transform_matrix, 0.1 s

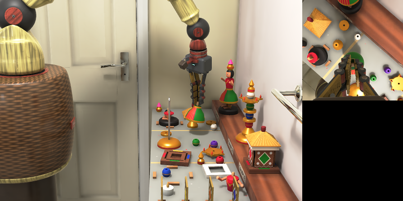R 657 178 144, 5 16 -99, 70 -71 -8, 7. Camera 517 -1379 591, -3 96 -28, 100 3 -1
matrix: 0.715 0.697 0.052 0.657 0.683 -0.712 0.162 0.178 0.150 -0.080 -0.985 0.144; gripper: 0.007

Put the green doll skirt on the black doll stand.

matrix: 0.806 0.590 0.047 0.638 0.582 -0.805 0.115 0.196 0.105 -0.065 -0.992 0.153; gripper: 0.005
